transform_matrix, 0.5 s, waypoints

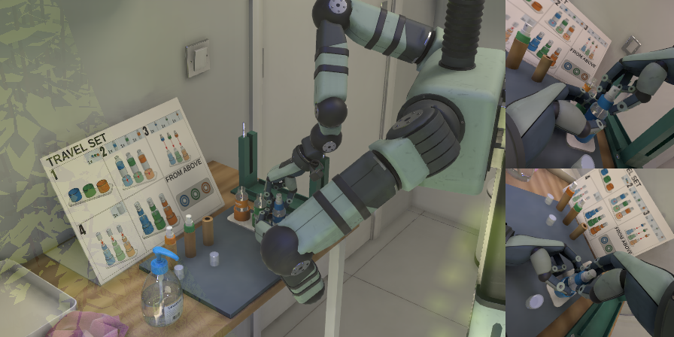R 403 8 100, 0 1 -100, 99 11 0, 14, tips 13 25 104, 19 57 106, 5 49 104, -9 37 47. L 405 17 69, 3 -100 -6, -100 -3 1, 27, tips 13 -18 104, 21 -58 105, 5 -59 105, -8 -36 47. Base. Camera -63 1332 953, 33 -81 -48, -93 -37 0
right matrix: -0.111 0.994 -0.005 0.403 0.994 0.111 0.012 0.008 0.012 -0.004 -1.000 0.100; gripper: 0.014; thumb: 0.013 0.025 0.104; index: 0.019 0.057 0.106; middle: 0.005 0.049 0.104; ring: -0.009 0.037 0.047
left matrix: 0.010 -1.000 0.028 0.405 -0.055 -0.028 -0.998 0.017 0.998 0.008 -0.055 0.069; gripper: 0.027; thumb: 0.013 -0.018 0.104; index: 0.021 -0.058 0.105; middle: 0.005 -0.059 0.105; ring: -0.008 -0.036 0.047
base: 0.000 0.000 0.000

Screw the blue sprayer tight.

right matrix: -0.196 0.981 -0.005 0.403 0.981 0.196 0.010 0.009 0.011 -0.003 -1.000 0.108; gripper: 0.030; thumb: 0.013 0.017 0.104; index: 0.018 0.064 0.105; middle: 0.005 0.060 0.104; ring: -0.009 0.035 0.050
left matrix: 0.011 -1.000 0.029 0.405 -0.056 -0.030 -0.998 0.020 0.998 0.009 -0.056 0.069; gripper: 0.040; thumb: 0.013 -0.011 0.104; index: 0.021 -0.066 0.105; middle: 0.006 -0.067 0.105; ring: -0.008 -0.035 0.050
